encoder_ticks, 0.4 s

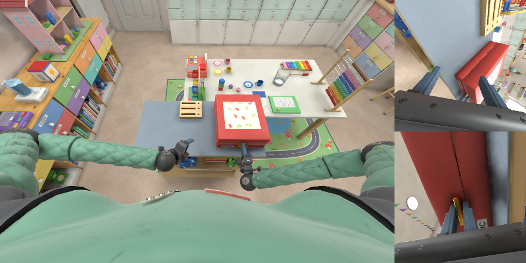R joints 40 51 -118 108 -66 -94 39, 492 -274 825, 100 -1 1, 1 0 -100, 13. L joints 45 48 -105 131 -14 -59 -12, 455 45 897, 60 -43 -67, 55 -39 74, 80. Torso joints 911. Base. Head 0 60. Camera 125 -1 1652, 49 0 -87, 0 -100 0
2498,2624,710,3281,1294,981,2490,13,2557,2589,850,3534,1883,1380,1909,80,911,0,0,2048,2048,2733

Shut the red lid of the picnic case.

2494,2620,711,3274,1297,984,2495,12,2558,2589,850,3534,1884,1380,1908,80,910,0,0,2048,2048,2733
